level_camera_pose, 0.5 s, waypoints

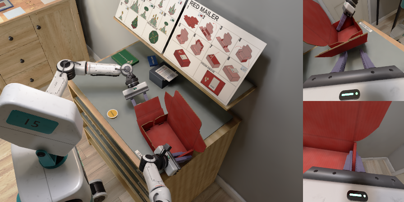R 162 1152 599, 71 56 43, 49 5 -87, 9. L -30 1135 818, 40 57 -72, -92 21 -34, 51. Base. Camera 1190, 0 78 63, 100 1 0
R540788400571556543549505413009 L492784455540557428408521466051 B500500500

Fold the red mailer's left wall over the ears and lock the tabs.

R541788400572556541549500413006 L493780453539559429428567516050
